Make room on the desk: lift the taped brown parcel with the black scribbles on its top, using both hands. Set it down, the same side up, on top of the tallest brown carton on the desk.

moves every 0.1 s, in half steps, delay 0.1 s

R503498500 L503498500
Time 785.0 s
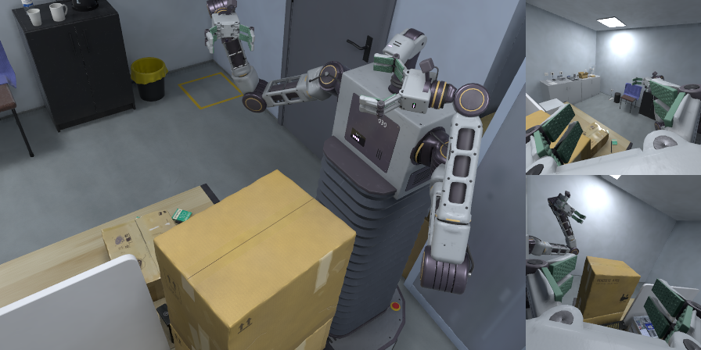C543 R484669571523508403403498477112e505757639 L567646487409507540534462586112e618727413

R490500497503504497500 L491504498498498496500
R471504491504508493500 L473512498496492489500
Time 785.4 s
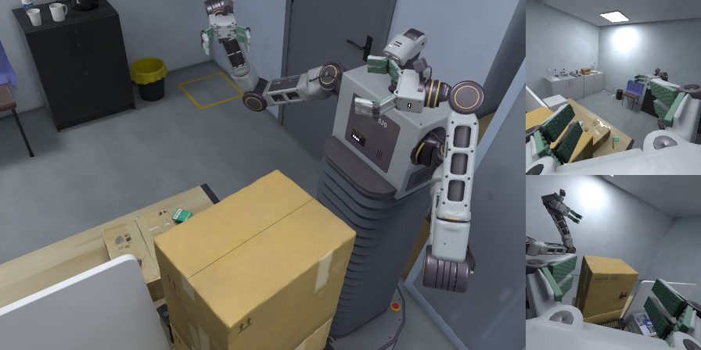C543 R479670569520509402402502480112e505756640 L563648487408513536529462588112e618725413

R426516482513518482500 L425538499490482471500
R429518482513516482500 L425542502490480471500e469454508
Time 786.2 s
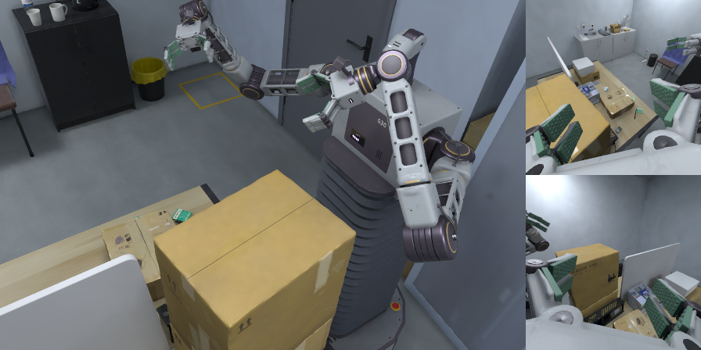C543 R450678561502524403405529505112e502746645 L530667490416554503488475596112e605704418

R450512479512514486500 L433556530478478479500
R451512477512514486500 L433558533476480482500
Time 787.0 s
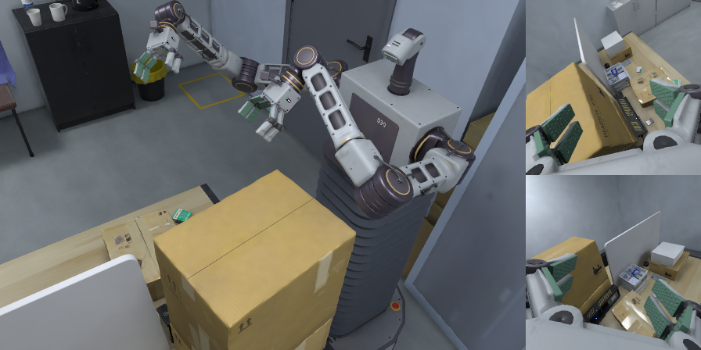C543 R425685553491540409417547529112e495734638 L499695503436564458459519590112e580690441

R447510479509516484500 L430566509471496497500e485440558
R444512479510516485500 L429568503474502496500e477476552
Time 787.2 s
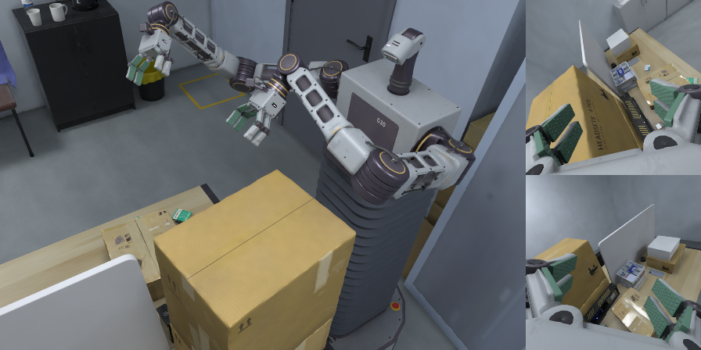C543 R419687551488544411422551536112e493731634 L490702504439560449457529585112e578684447

R440514475510518485500 L426570495478510495500
R440516472510520485500 L424570488482516493500
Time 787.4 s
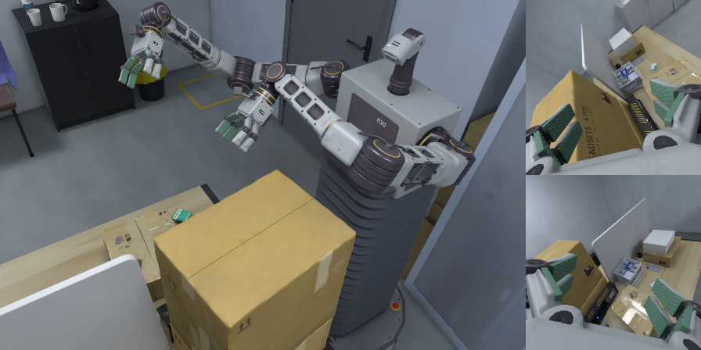C543 R412689549486548413427554542112e491728630 L482710504439556444459538583112e576680452

R439518470511520483500 L425570484489522491500
R442520467514520483500 L428570483493528489500
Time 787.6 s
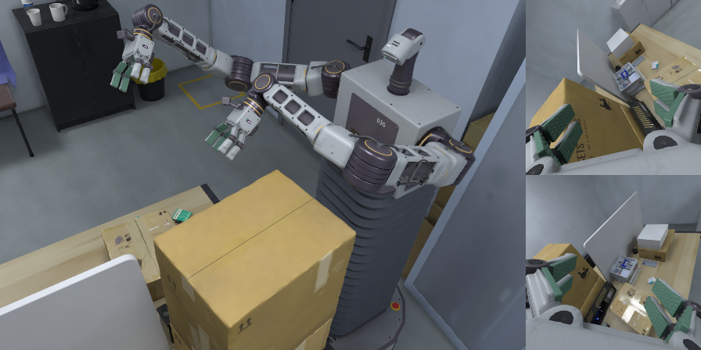C543 R405691546483552416434557549112e489724625 L474718503438555444465544582112e573682455

R451518469514520486500 L439564485498528490500
R464514475512518489500 L452554488502528491500
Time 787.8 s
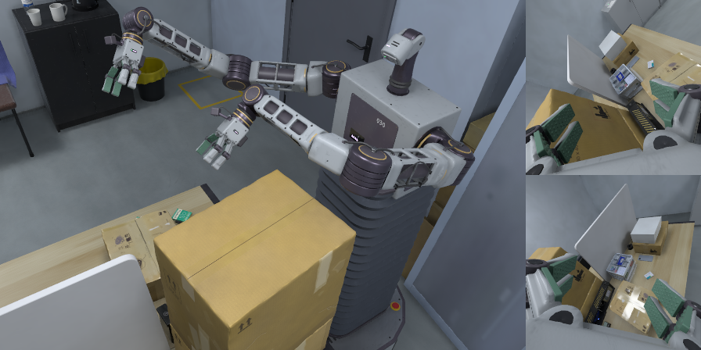C543 R398694542482558421441558556112e488719619 L466725501435557449475548584112e571686455

R476508482509514492500 L468538494506524492500
R486504488508510496500 L481524497507518495500
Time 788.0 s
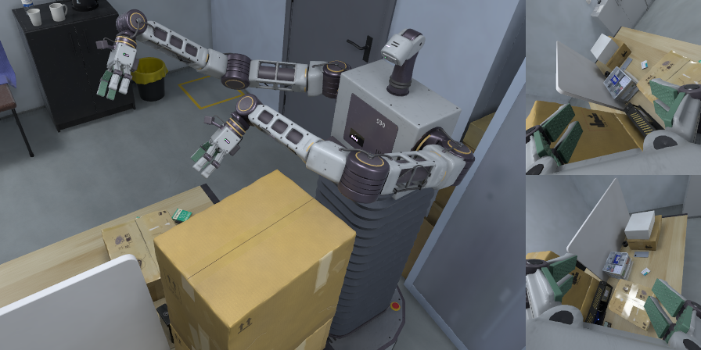C543 R394696540480562424447558562112e487715614 L460731499433559456485547587112e570690454

R495500493506506500500 L490514499504512498500
hold
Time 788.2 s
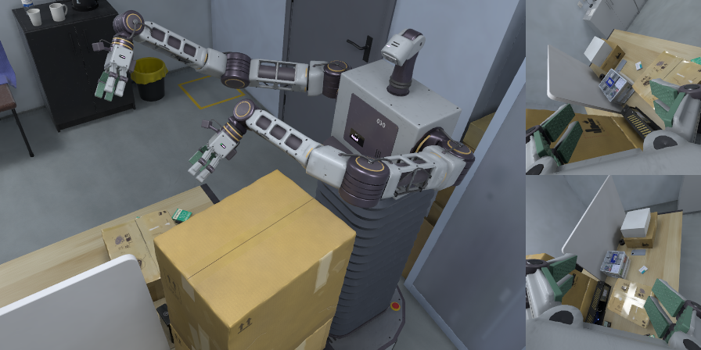C543 R392697539478564427450557565112e487712611 L458733499432561461490546588112e571692452

R504498498
hold
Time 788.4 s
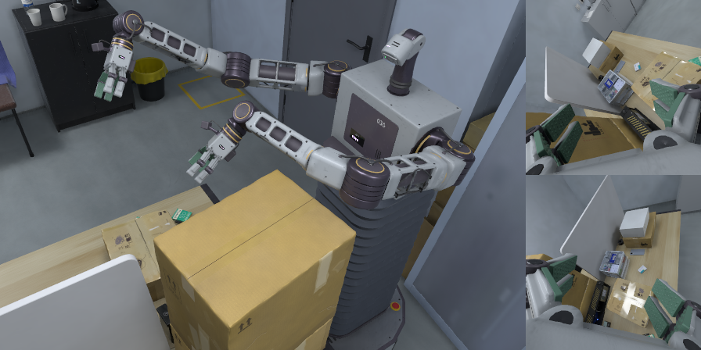C543 R392697539478565427450557565112e487712610 L458734499431561462491546589112e571693452

hold
hold
hold
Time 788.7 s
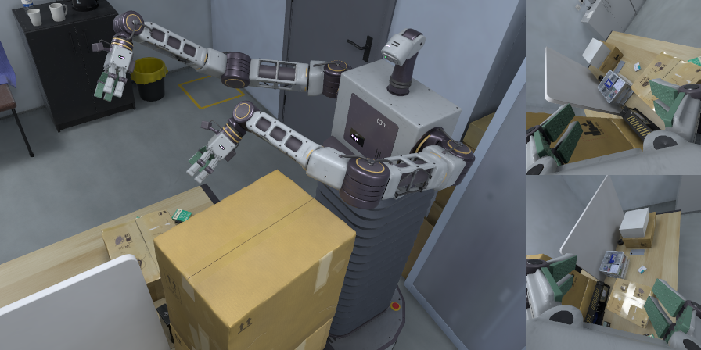C543 R392697539478565427450557565112e487712610 L458734499431561462491545589112e571693451

R510494498 L507494498
R510492498
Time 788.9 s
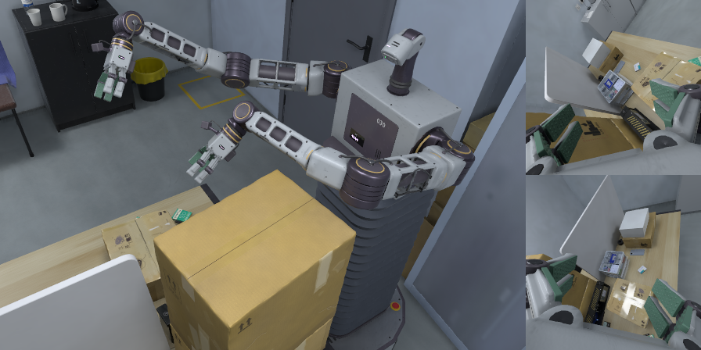C543 R392697539478565427450557565112e487712610 L458734499431561462491545589112e571693451

hold
hold
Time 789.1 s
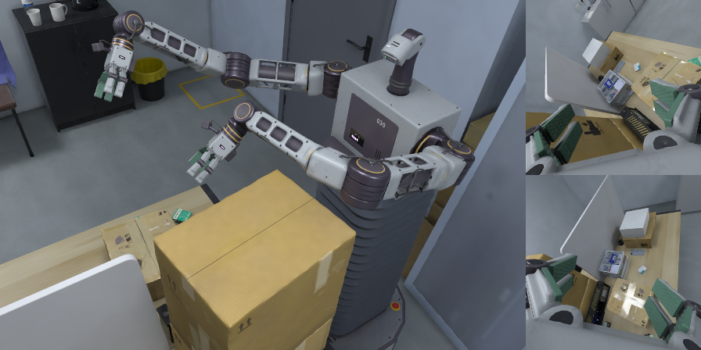C543 R392697539478565427450557565112e487712611 L458733499431561462492545589112e571693451

hold
Le498494506
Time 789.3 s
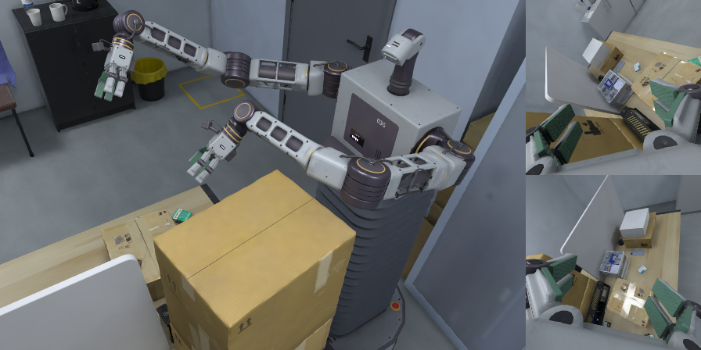C543 R392696539478565427450557565112e487712610 L458733499431561462492545589112e571693451

Le502470513
Le506454518
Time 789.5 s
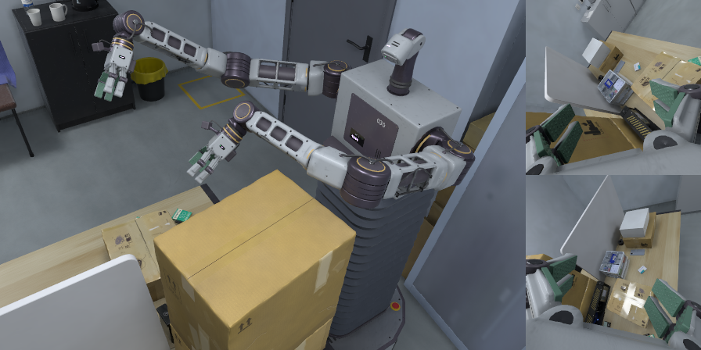C543 R392696539478565427450557565112e487712610 L458734499431562462492545589112e571692451

Le505454522
L504494501e505454525
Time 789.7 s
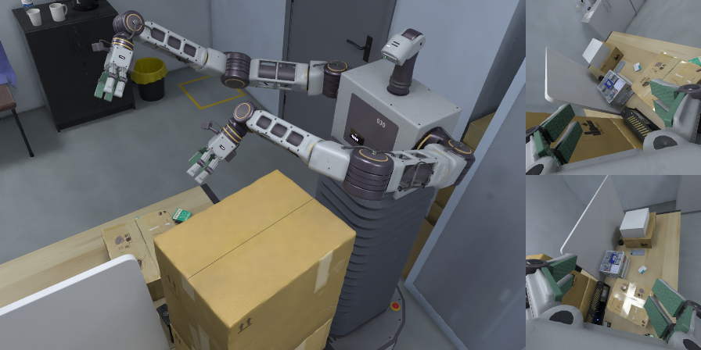C543 R392697539478565427450557565112e487712611 L458734499431561462491545589112e572687453

L504494501e505454528
Le508454531
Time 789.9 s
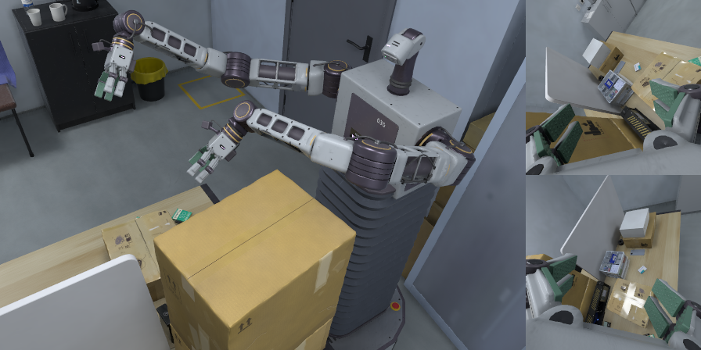C543 R392696539478564427450557565112e487712611 L458734499431561462491545589112e573681455

Le508456533
Le507460535
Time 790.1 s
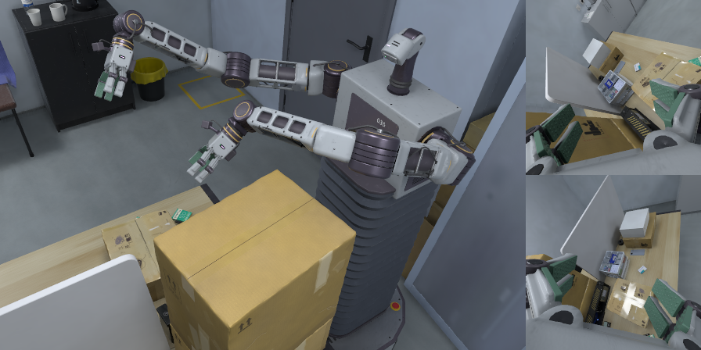C543 R392696539478564427450557565112e487712611 L458734499431561462491545589112e574675458

Le507460538
Le508462541
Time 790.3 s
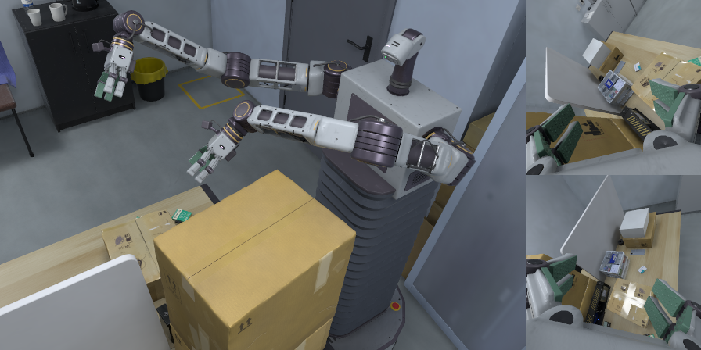C543 R392696539478565427450557565112e487712610 L458734499431561462491545589112e576670462

L504496501e506466542
Le505468544
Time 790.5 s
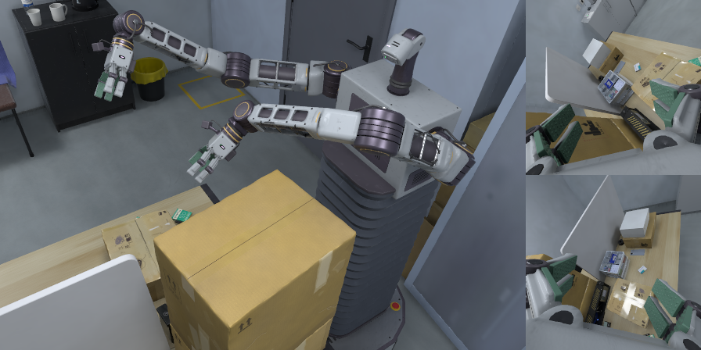C543 R392696539478564427450557565112e487712610 L458734499431562462491545589112e577665466

Le505470546
L506496500e507472548
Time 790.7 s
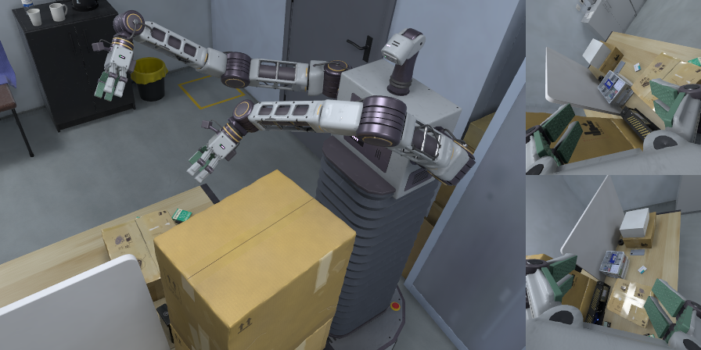C543 R392696539478564427450557565112e487712610 L458734499431562462491545589112e578661470

Le507476550
Le507480550
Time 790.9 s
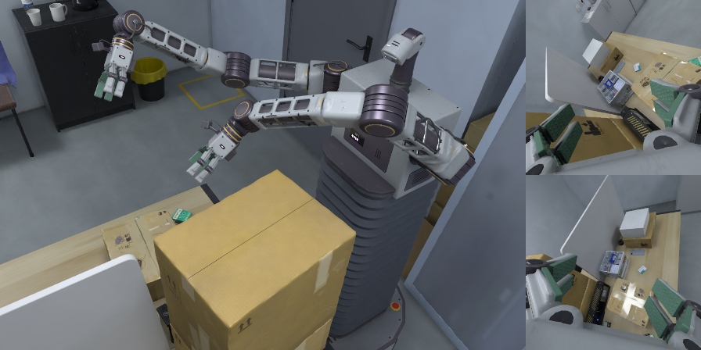C543 R392696539478564427450557565112e487712611 L459734499431562462491545589112e580657476

L504496501e504484551
Le502488547
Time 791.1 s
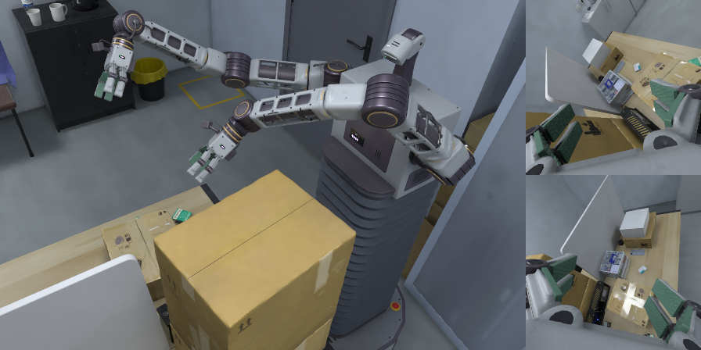C543 R392696539478564427450557565112e487712610 L459734499431562462491545589112e581654481

L503494500
hold
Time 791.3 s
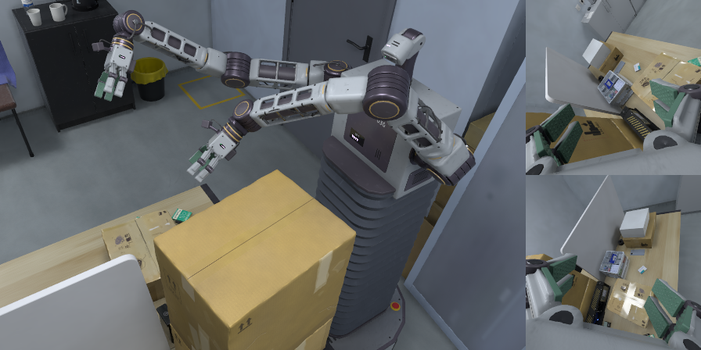C543 R392696539478564427450557565112e487712610 L459733499431562462491545589112e582652486

hold
hold
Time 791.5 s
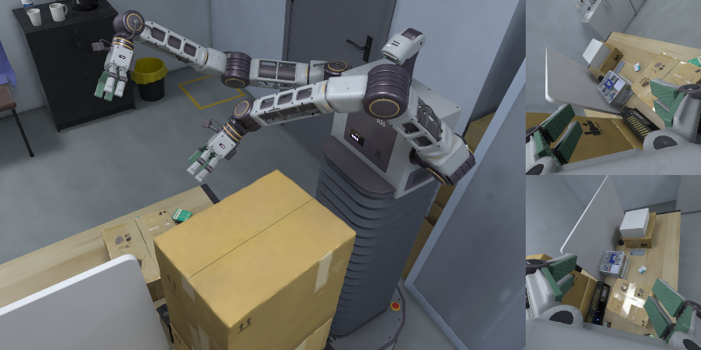C543 R392696539478564427450557565112e487712610 L458733499431562462491545589112e583652487

R507498498 L504500498
R507504501e499506492 L506506500e495514503
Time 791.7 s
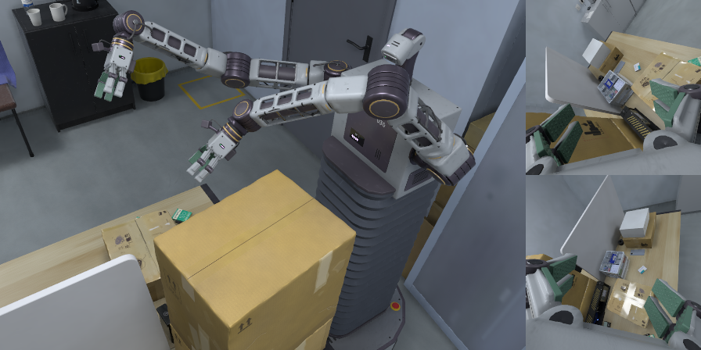C543 R392697538478565427450557565112e487712610 L458733499431562462491545589112e583652487

R506512502e501514490 L504512501e495522503
R504520501e499520489 L504520501e494532500
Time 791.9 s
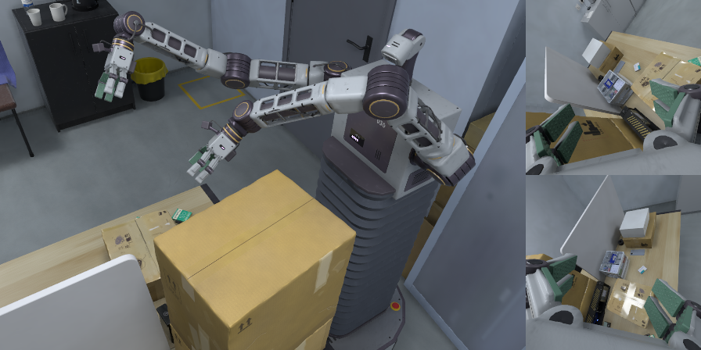C543 R393698539477564427450557565112e487713611 L459735499431562462491545589112e583652488

R504524498e499522489 L503524500e494538498
R505530497e499528492 L504532498e494544498
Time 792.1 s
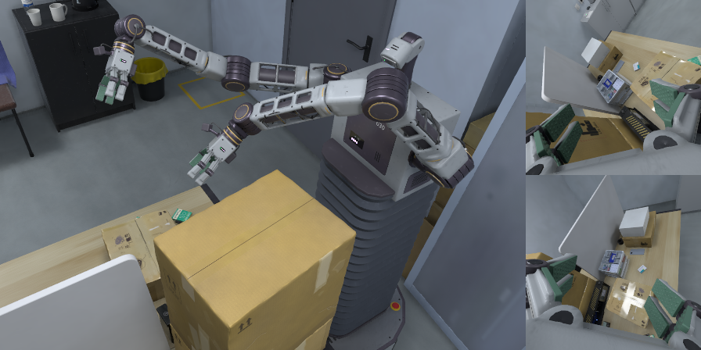C543 R392700539477564427450557565112e487715610 L459738499431562462491545589112e583654488

R507536498e499536492 L504536498e494548498
R506540500e501540493 L504542498e491552498
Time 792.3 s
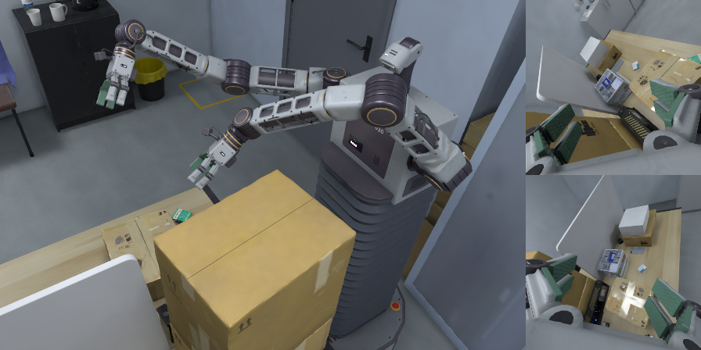C543 R392705538478564427450557565112e487719610 L458742499431562462491545589112e583658488

R506548500e500546494 L504548498e490554499
R504546501e500544494 L503548500e490552499
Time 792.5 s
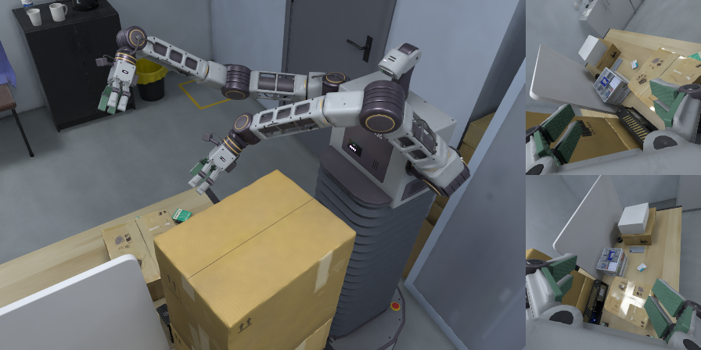C543 R393710538477564427450557565112e487724610 L459747499431562462491545589112e582663488

R504540501e500538494 L504540501e493548499
R506536500e499534492 L506534500e494546498
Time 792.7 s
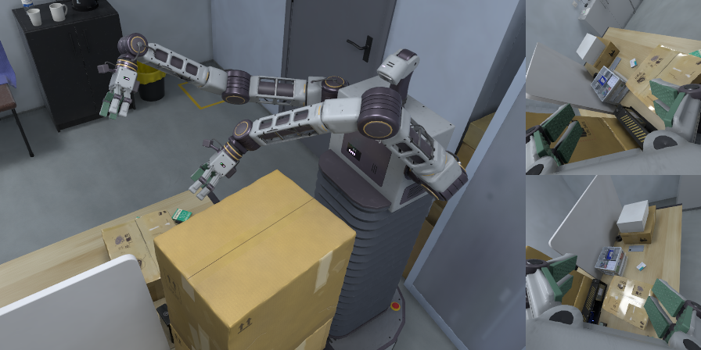C543 R392715539477564427450557565112e487730611 L458753499431562462491545589112e582668488

R507536498e499536492 L506534500e494548498
R507536498e499536492 L504536498e493550499
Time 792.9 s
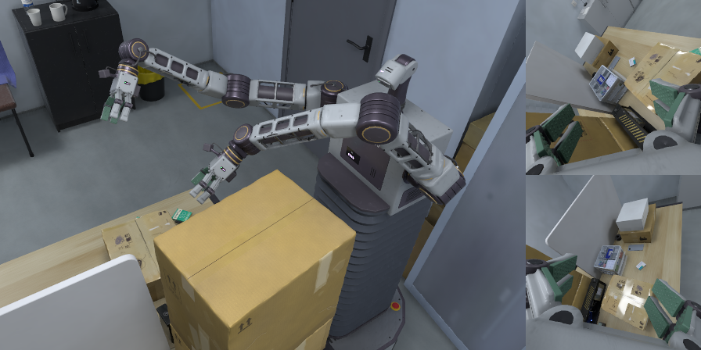C543 R392720539478564427450557565112e487734611 L459757499431562462491545589112e582672488

R506538500e499536492 L503538500e493552499
R504540501e499538492 L503540500e491552498
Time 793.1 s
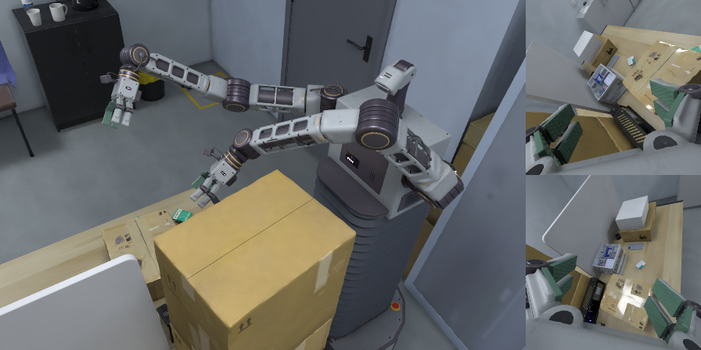C543 R393724539477564427450557565112e487738611 L459761499431562462491545589112e582677488

R503538500e501536490 L503538500e493550496
R504534498e499534489 L504536498e494548498
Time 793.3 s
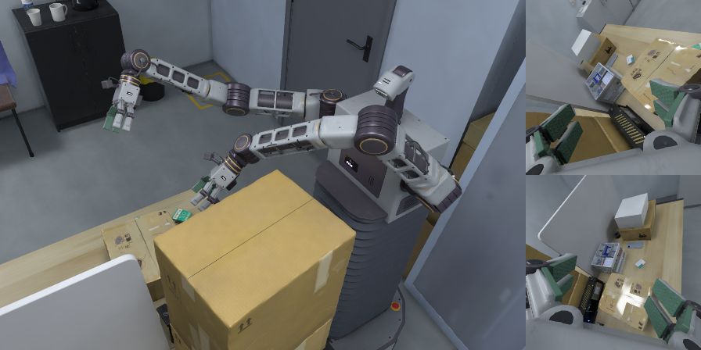C543 R393729539478564427450557565112e487743611 L459766499431562462491545589112e582681488

R507536498e499536492 L504538498e493548499
R506536500e501538493 L504538498e493548499
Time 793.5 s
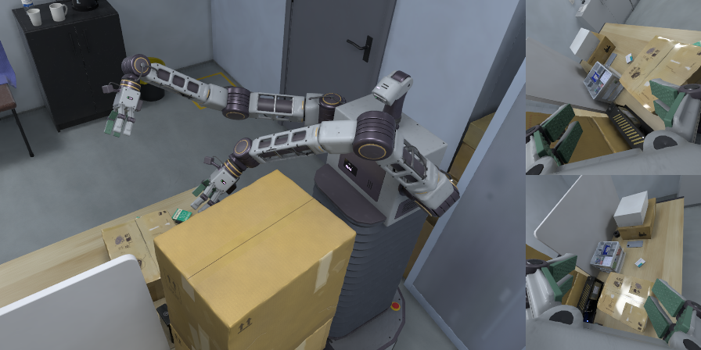C543 R392733539478564427450557565112e487747611 L459770499431562462491545589112e582686488

R504536501e499536492 L503536500e493548499
R506536500e499536492 L503536500e494548498
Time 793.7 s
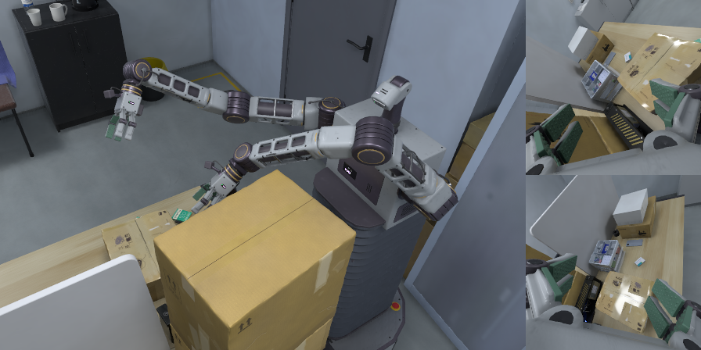C543 R393737539477564427450557565112e487752611 L459774499431562462491545589112e582690488

R506536500e499536492 L503536500e494548498
R504538498e501538493 L504540498e493548499
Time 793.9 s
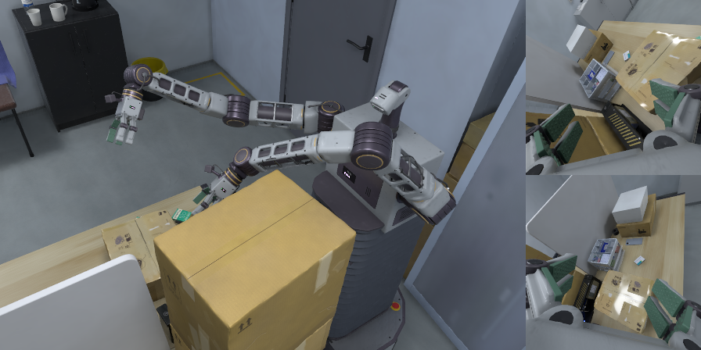C543 R393742539478564427450557565112e487756611 L458779499431562462491545589112e582695488

R504538498e500536494 L504538498e493548499
R506538500e501536493 L504538501e494548498
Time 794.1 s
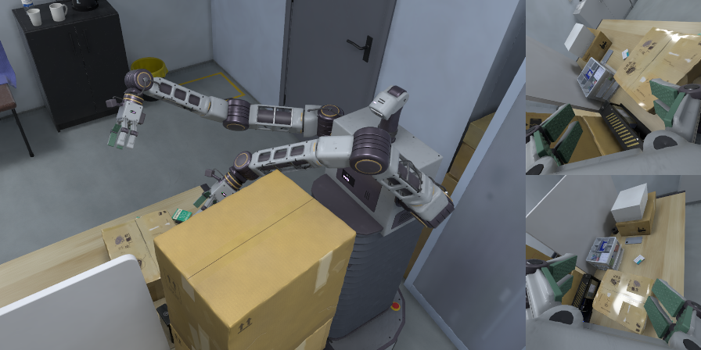C543 R393746538478564427450557565112e487760611 L459783499431562462491545589112e582699488

R504536501e499536492 L504536501e494548498
R506534500e499536492 L503536500e494548498
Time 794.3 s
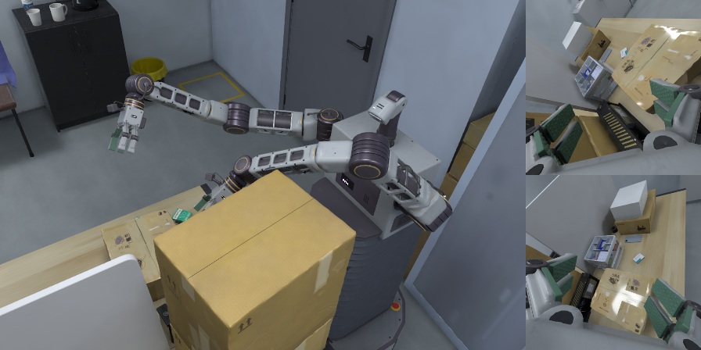C543 R393751539478564427450557565112e487765611 L459788499431562462491545589112e582703488

R504538498e499538492 L503538497e493548499
R504538498e501538493 L504538498e493548499
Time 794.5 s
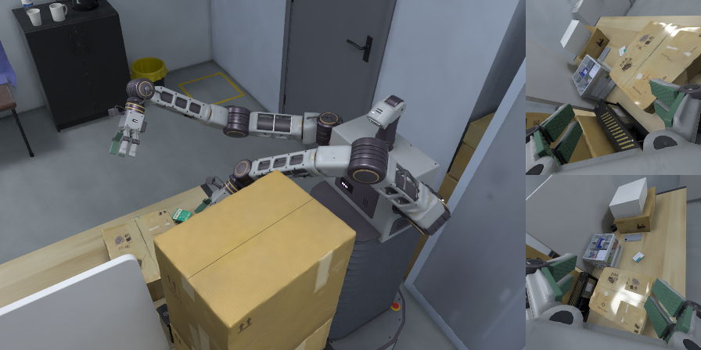C543 R393755539478564427450557565112e487769611 L458792499431562462491545589112e582708488

R503538500e501536493 L504538501e494548498
R504538501e500538494 L503538500e493548499
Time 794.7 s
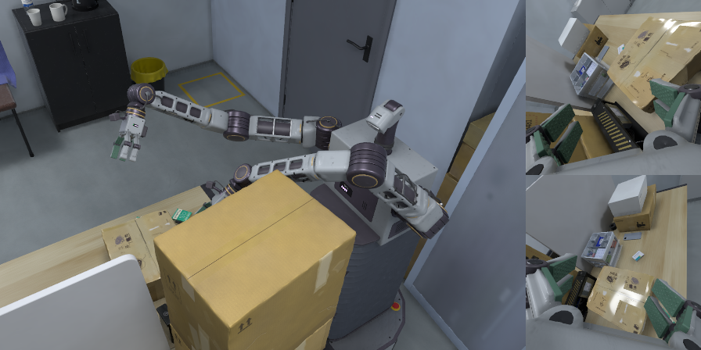C543 R393760538478564427450557565112e487774611 L459796499431562462491545589112e582712488

R506536500e500538494 L503538500e493548499
R506534500e499536492 L503536500e494546498
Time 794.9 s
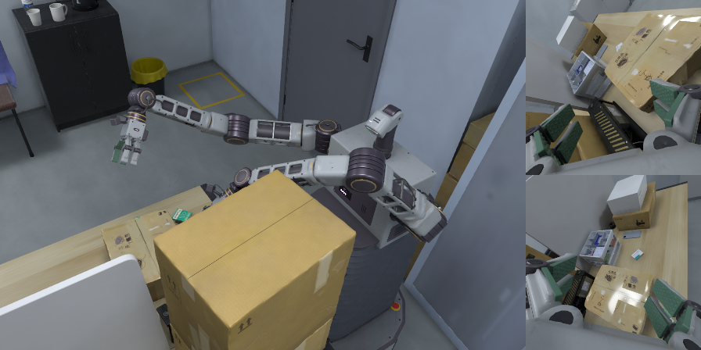C543 R393764539478564427450557565112e487778611 L459801499431562462491545589112e582717488

R504536501e499536492 L503536500e494546498
R504534498e499534492 L504534498e496546499
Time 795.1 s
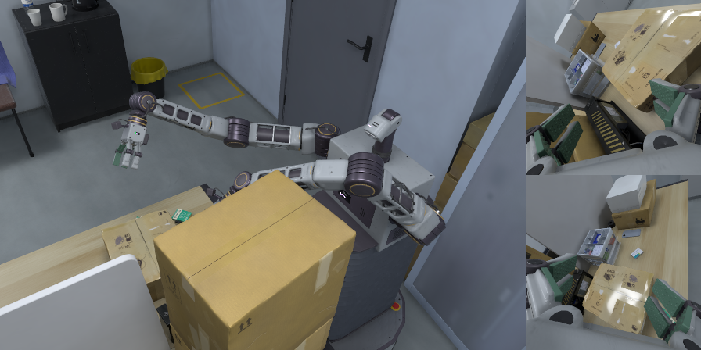C543 R393768539477564427450557565112e487782611 L459805499431562462491545589112e582721488

R504538498e500538494 L504540498e496548499
R506538500e500540494 L503540500e494550498
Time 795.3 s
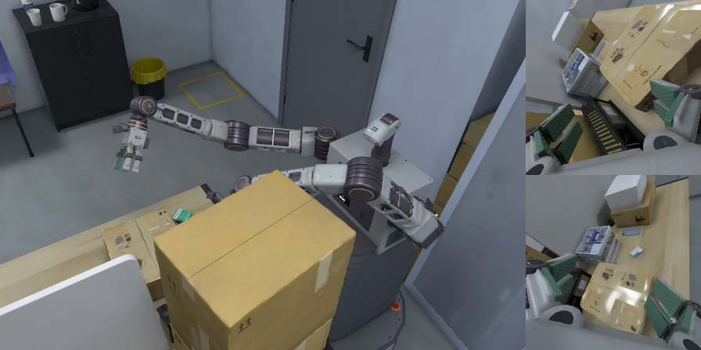C543 R393772539478564427450557565112e487786611 L459809499431562462491545589112e582725488

R504540501e500540494 L503540500e493550499
R503538500e501538493 L503538500e494548498
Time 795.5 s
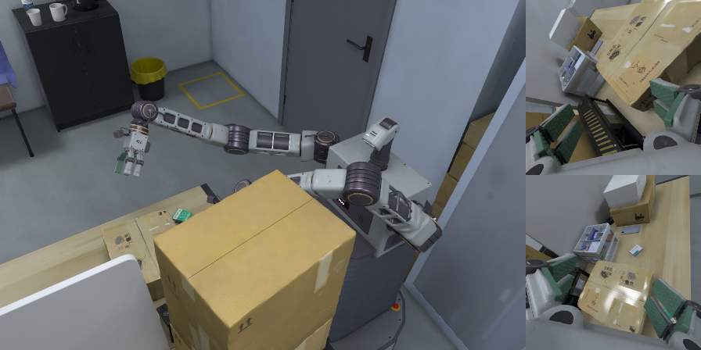C543 R393777539477564427450557565112e487791611 L459814499431562462491545589112e582730488

R503538500e501538493 L503538500e494548498
R504538498e501538493 L503538500e494548498
